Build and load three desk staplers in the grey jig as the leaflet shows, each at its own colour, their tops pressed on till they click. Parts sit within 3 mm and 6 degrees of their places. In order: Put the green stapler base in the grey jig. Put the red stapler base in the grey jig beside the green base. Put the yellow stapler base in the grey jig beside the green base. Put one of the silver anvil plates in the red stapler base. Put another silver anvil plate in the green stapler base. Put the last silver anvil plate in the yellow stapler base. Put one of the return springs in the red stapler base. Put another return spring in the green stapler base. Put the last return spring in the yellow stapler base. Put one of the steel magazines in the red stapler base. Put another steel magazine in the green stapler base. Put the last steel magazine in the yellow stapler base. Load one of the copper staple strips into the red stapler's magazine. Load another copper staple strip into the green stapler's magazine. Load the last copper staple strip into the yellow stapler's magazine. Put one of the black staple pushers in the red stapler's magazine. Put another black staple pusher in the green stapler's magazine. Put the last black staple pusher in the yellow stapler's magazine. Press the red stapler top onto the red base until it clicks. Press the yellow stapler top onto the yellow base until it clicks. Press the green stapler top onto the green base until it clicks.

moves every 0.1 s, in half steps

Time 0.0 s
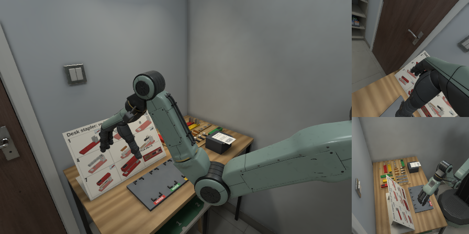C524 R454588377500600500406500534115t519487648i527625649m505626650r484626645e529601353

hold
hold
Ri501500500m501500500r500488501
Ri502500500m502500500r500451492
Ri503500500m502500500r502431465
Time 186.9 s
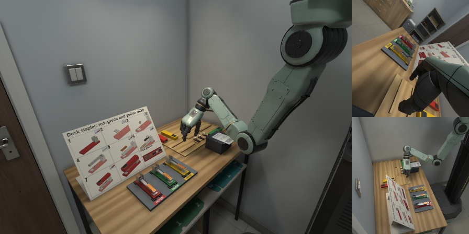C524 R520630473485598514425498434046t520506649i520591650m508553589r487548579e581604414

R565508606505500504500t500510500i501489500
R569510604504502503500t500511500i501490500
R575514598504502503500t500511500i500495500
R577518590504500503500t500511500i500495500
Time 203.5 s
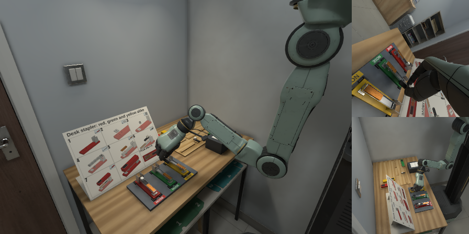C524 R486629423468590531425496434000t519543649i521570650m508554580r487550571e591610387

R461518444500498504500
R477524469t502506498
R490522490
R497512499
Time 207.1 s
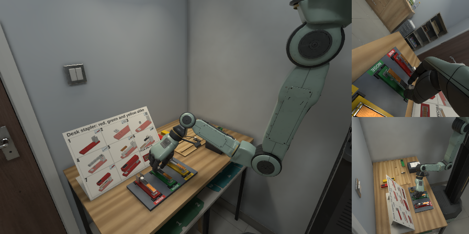C524 R480639415473594520427494432008t520538649i521576651m508553583r487548578e586609389

hold
Rm500500503r500500501
Rm500500503
hold
Rm500500502
hold
R500496500m500499502
R500478500t500498499i500501499
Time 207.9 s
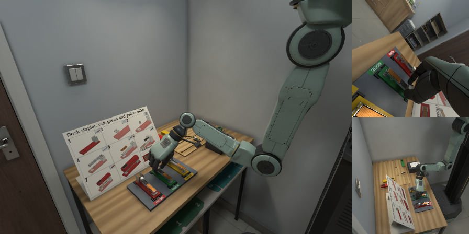C524 R480639415473594520427494432007t519538649i521576651m508553589r487548580e586609389

R503458505
R516456526t500498500
R533466550
R549478576499500498500
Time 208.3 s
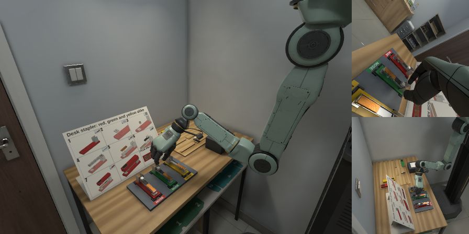C524 R483630421473594520427494431009t519535649i521576650m508552590r487548580e585609391

R559488591498502496500
R562494596498502496500
R562498596498500496500
R563502598500500496500
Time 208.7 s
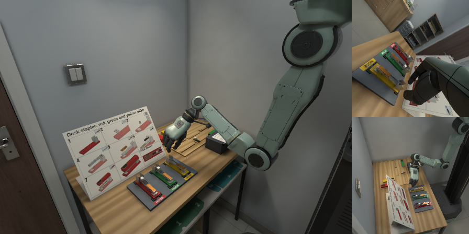C524 R497628441474595519427493432010t519535649i521576650m508552590r487548580e584608397

R563506598499502494500
R563508598
R563508598500502496500
R563510598500500496500
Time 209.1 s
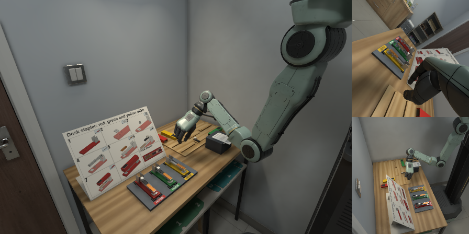C524 R510629462476596518426494433010t519535649i521576650m508552590r487548580e583606407

R562514596499500494500
R562518596
R560520592500502496500
R551524579
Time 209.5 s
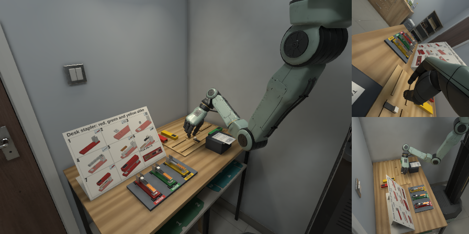C524 R524633483479596516426495433010t519535649i521576650m508552590r487548580e583602420

R539526561
R522526533
R509524513
R502516504501500497500
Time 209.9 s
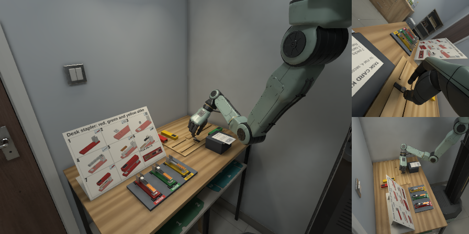C524 R530638491479596516426495433010t519535649i521576650m508552590r487548580e584600425

hold
hold
hold
R499510498500502500500
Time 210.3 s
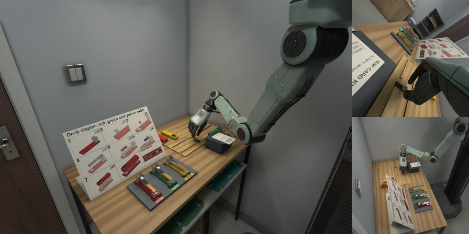C524 R530639492480597517426496433010t519535649i521576650m508552590r487548580e584600425

R499518498
R500520500500502500500
R500516500
R500512500
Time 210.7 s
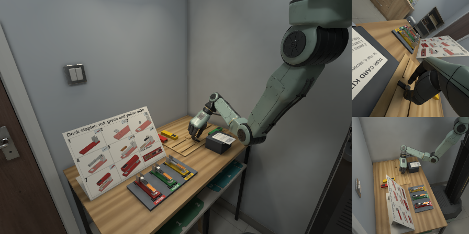C524 R530643492481597517425496434010t519535649i521576650m508552590r487548580e584601424

R500508500
hold
hold
hold
Rt500504500i500498500
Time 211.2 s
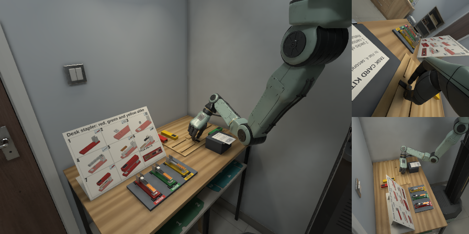C524 R530644492480597517425496434010t519535649i521576650m508552590r487548580e584601424

Rt500505500i500496500
Rt500505500
Rt500505500i500496500
Rt500504500i500496500
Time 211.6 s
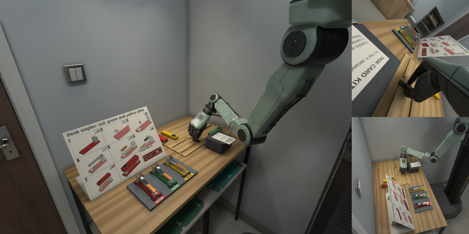C524 R530644492480597517425496434001t519542649i521572650m508552590r487548580e584601424

Rt500505500i500496500
Rt500501500i500499500
Rt501505498i501496498m500500497r500501498
Rm500499496r500500496
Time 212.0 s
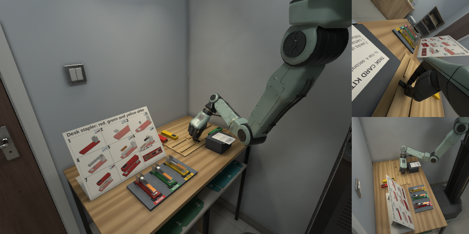C524 R530644492480597517425496434000t520543649i522571650m508552588r487549578e584601424

Rt501506498i501494498m500500496
Rm500500496r500500496
Rt500505499m500500496r500500497
Ri501494499m500500496r500501497
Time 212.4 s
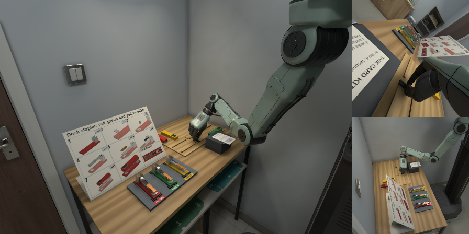C524 R530644492480597517425496434000t520543648i522570650m508552584r487548574e584601424

R500492500
R500476500
R491464487m500501499r500501499
R478456462501500502500
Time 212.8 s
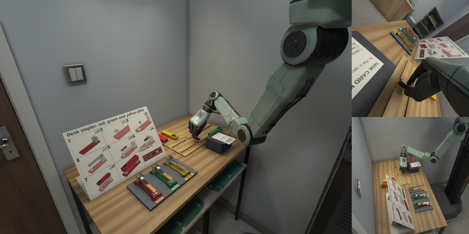C524 R528639489480597517425496434000t519543649i522570650m508553581r487550572e584601424

R463458434504500503500
R450466411504500503500
R444474398503498505500
R442478395503498505500
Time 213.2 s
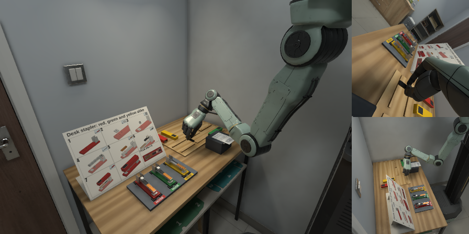C524 R517631470478595520425497434000t519543649i522570650m508553580r487550572e584605411

R441484393503500505500
R442490395504500507500
R441494393504498507500
R439498394504498507500
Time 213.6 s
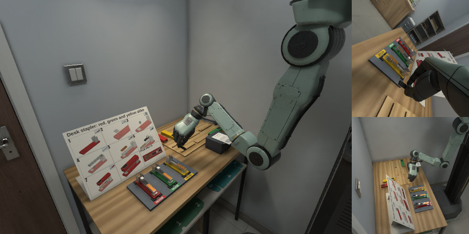C524 R504629447475594524426497433000t519543649i522570650m508553580r487550572e586609397

R445504405
R456512421502500504500
R470520448502500504500
R486528474
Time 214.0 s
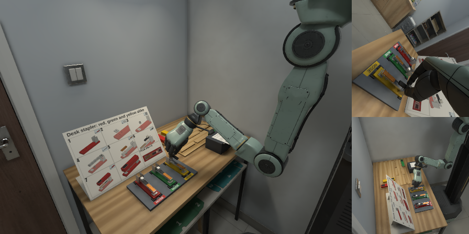C524 R496632432473593526426497433000t519543649i522570650m508553580r487550572e590610389

R495522491
R498512496
hold
R500500500
hold
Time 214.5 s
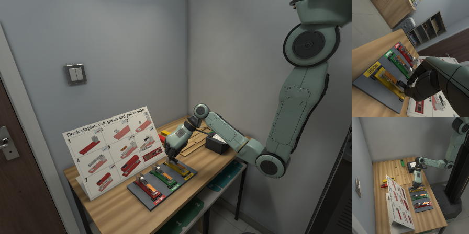C524 R495634431472593525426496433000t519543649i522570650m508553580r487550572e592610387

R501504502498500501500
R501510502495504503500t501506499
R500514500495504503500
R500512500496502502500
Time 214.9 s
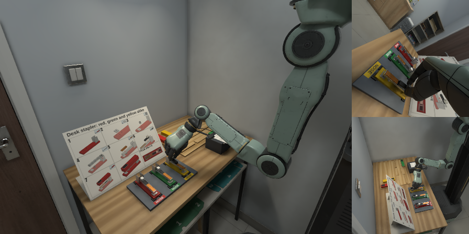C524 R496636431471593523425493435000t520543649i522570650m508553580r487550572e592610387

R500508500
R500506500
R500506500499500498500
R500504500495500496500
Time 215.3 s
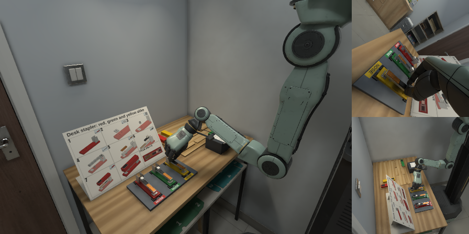C524 R496638431472593522424493435000t520543649i522570650m508553580r487550572e593610387

R498502501494500494500
R497504504493500490500
R497504504491500491500
R496502502492500493500
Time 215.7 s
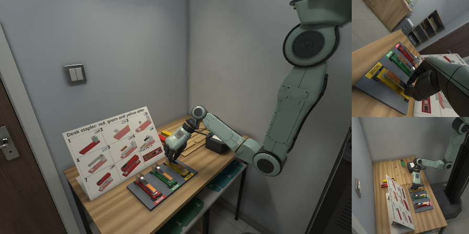C524 R495639431477596517424493435000t520543649i522570650m508553580r487550572e589609390

R498502501494500494500
hold
hold
Rt501504499i500496499
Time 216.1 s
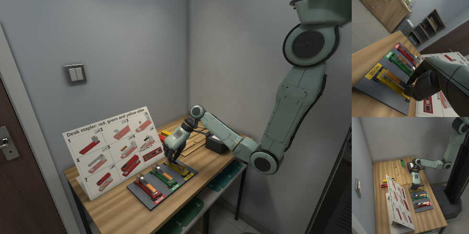C524 R495639431480597515424494435000t520543649i522570650m508553580r487550572e588609391

Rt500502500i500499500
Rt500499500i500501500
hold
Rt500499500
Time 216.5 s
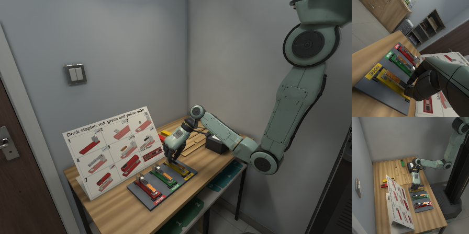C524 R495639431480597515424494435001t519542649i522572651m508553580r487550572e588609391

Rt500499500i500501500
Rt500497500i499503500
Rt500494500i499505500m500500502r500499502
Rt500496500i499503500m500498504r500499505
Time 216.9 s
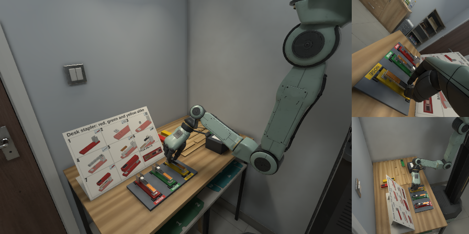C524 R495639431480597515424494435006t519539649i521574650m508553581r487550572e588609391

Ri500501500m500498505r500499506
Ri500499500m500499504r500499505
Rt500501500
Rm499500503r500500502
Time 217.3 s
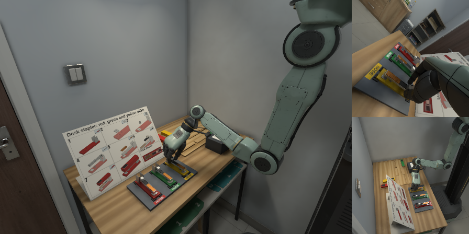C524 R495639431480597515424494435006t519538649i521575651m508551588r487548579e588609391

Rt500501499m499501502
Rm500501502
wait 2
R500486500m500500501
R500474500
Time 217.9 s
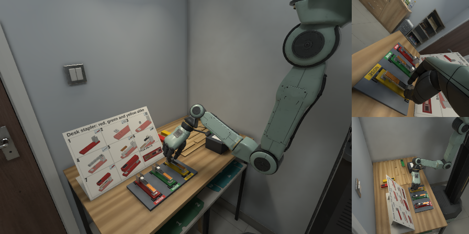C524 R495638431480597515424494435006t519538648i521575650m508552589r487549580e587609391

R500472500
R500478500
R500488500
R500496500
